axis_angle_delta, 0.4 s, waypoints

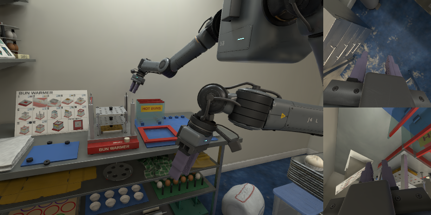R 467 -730 266, 42 12 -90, -78 56 -29, 22. L 296 224 208, 34 0 -94, -67 -70 -25, 42. Base. Camera 402 621 482, -12 -96 -25, -99 11 5

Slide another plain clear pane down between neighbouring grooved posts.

right position: -7.1 -2.7 -2.8; rotation: 0.47 -0.04 -0.88 34.5
left position: 0.0 0.0 0.0
base: 0.0 0.0 0.0
